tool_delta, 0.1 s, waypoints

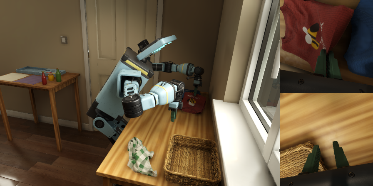R 222 589 1090, 0 100 -1, 40 1 91, 29. L 503 645 1640, -12 95 -29, 37 32 87, 4. Base. Camera 1508, 1 37 93, 100 -3 0

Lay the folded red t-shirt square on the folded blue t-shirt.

R500501500500500500500 L503509496498500498496 B500500500
